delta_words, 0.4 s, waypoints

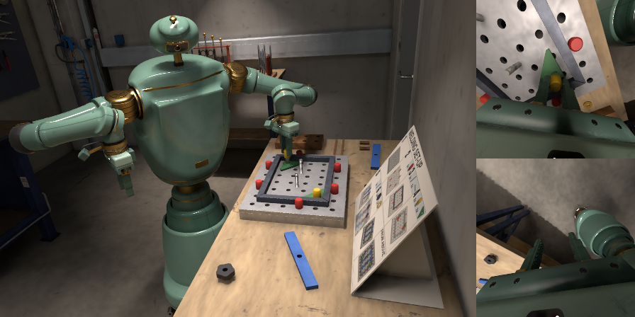R -382 503 945, 1 100 -1, -57 1 82, 50. L 123 577 1265, 0 100 0, -49 1 87, 23. Base. Camera 674, -4 42 91, 99 10 0

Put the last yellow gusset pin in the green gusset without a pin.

R right 0 L left 5 away 10 tipaway 0 close 9
